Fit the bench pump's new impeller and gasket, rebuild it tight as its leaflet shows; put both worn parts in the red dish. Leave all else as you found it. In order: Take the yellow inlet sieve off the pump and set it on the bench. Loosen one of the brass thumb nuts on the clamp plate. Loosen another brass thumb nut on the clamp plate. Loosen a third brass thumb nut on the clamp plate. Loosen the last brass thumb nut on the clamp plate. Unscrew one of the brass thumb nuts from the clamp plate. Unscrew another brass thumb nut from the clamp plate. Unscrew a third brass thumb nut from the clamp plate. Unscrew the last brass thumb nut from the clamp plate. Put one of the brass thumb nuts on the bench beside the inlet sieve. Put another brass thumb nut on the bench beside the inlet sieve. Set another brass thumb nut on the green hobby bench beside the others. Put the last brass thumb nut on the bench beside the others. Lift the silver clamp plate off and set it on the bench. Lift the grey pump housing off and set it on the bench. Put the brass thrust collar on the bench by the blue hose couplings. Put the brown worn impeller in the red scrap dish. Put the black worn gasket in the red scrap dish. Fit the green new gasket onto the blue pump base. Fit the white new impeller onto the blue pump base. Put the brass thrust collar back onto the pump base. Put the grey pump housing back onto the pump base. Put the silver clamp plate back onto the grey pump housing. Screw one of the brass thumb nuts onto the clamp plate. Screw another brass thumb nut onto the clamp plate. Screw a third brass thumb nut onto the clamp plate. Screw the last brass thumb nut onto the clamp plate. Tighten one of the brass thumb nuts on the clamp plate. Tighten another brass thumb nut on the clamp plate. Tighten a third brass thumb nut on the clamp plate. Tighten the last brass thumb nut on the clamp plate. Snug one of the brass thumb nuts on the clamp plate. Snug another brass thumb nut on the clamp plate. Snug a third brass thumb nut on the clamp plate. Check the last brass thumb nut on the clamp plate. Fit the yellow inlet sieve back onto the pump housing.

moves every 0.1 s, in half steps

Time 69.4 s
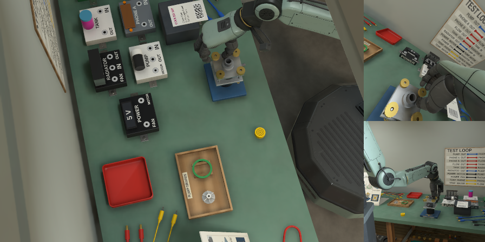C570 R524865434501600500400501494031t520531649i531581650m508581650r487548579e638808422

hold
hold
Rt500503500i500496500m500496500
Rt500504500i500495500m500495500
Ri500495500m500495500
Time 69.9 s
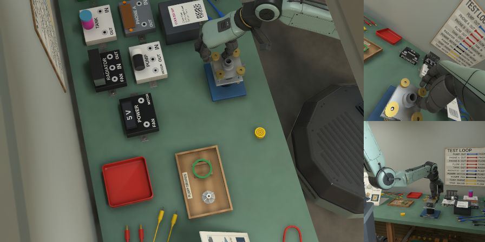C570 R524864434501600500400501494027t520532649i531578650m508578650r487548579e638808422

Rt500505500i500494500m500494500
Rt500504500i500495500m500494500
Rt500504500i500494500m500499500
Rt500505500i500500499m500501499
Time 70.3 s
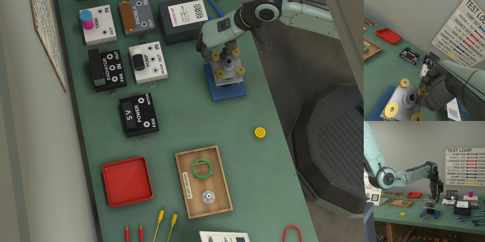C570 R524864434500600500400500494019t520536649i531573651m508574651r487548579e638808422

Rt500507498i499495498m500494497
Rt502523492i498488495m499486494r500501497
Rt504535485i497479493m499479491r500500496
Rt504539482i496478491m499478489
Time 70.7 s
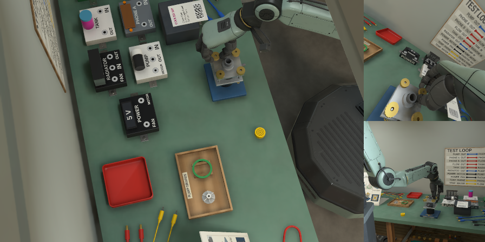C570 R524865434500600500400500494014t520539648i531572650m508573650r487549577e638808422

Ri496479492m499479490r500500497
Rr500500497
Rr500500497
R500500500500486500500r500501497
